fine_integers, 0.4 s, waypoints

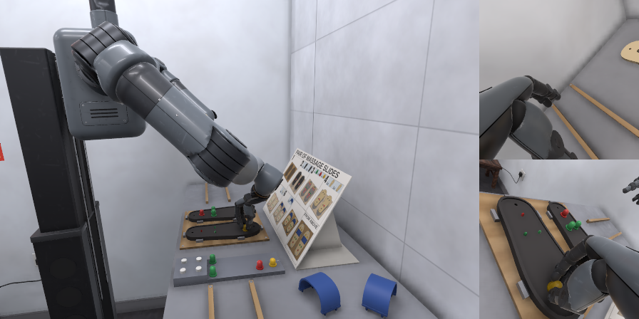R 414 6 40, 0 1 -100, -38 93 0, 8, tips 17 35 123, 25 60 124, 6 59 124, -14 42 56. L 360 404 173, 0 0 -100, -40 -92 0, 96, tips 17 12 122, 29 -106 124, 6 -107 125, -13 -40 67. Base. Camera 174 -812 479, 26 94 -23, 96 -27 -3
41448,621,3959,-6061,30783,70,818,1678,3492,12339,2468,5998,12429,560,5922,12446,-1351,4230,5649,35984,40396,17254,-30716,6355,-5,9600,1713,1238,12207,2903,-10569,12357,560,-10689,12517,-1308,-3997,6666,0,0,0

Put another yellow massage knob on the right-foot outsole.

41455,618,3921,-6061,30784,64,1521,1687,3100,12348,2478,6505,12434,560,6326,12440,-1347,4088,5645,35992,40399,17253,-30715,6353,-3,9600,1721,1249,12228,2863,-10587,12384,560,-10705,12514,-1326,-3989,6623,-5,-3,-4
